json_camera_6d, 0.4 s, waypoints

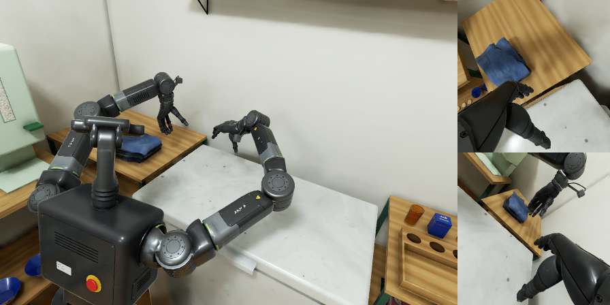R -17 -42 1148, -16 62 77, -81 -53 26, 96, tips 15 -12 123, 21 106 124, 4 107 126, -13 107 121, -27 101 104. L -234 -118 1216, 50 78 36, 75 -18 -64, 96, tips 15 12 123, 21 -106 124, 4 -106 125, -13 -107 122, -28 -104 102. Base. Camera 1577, 7 -85 -52
{"right": {"position": [-0.017, -0.042, 1.148], "rotation": [-0.570, 0.580, -0.582, -0.806, -0.532, 0.259], "gripper": 0.096, "thumb": [0.015, -0.012, 0.123], "index": [0.021, 0.106, 0.124], "middle": [0.004, 0.107, 0.126], "ring": [-0.013, 0.107, 0.121], "little": [-0.027, 0.101, 0.104]}, "left": {"position": [-0.234, -0.118, 1.216], "rotation": [0.433, -0.593, 0.679, 0.749, -0.183, -0.637], "gripper": 0.096, "thumb": [0.015, 0.012, 0.123], "index": [0.021, -0.106, 0.124], "middle": [0.004, -0.106, 0.125], "ring": [-0.013, -0.107, 0.122], "little": [-0.028, -0.104, 0.102]}, "base": [0.000, 0.000, 0.000]}

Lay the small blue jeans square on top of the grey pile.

{"right": {"position": [-0.018, -0.042, 1.149], "rotation": [-0.567, 0.580, -0.585, -0.807, -0.531, 0.257], "gripper": 0.096, "thumb": [0.015, -0.012, 0.123], "index": [0.021, 0.106, 0.125], "middle": [0.004, 0.107, 0.126], "ring": [-0.013, 0.107, 0.121], "little": [-0.028, 0.104, 0.102]}, "left": {"position": [-0.235, -0.119, 1.217], "rotation": [0.433, -0.593, 0.679, 0.749, -0.182, -0.637], "gripper": 0.096, "thumb": [0.015, 0.012, 0.123], "index": [0.021, -0.105, 0.124], "middle": [0.004, -0.107, 0.125], "ring": [-0.013, -0.107, 0.122], "little": [-0.028, -0.104, 0.103]}, "base": [0.000, 0.000, 0.000]}
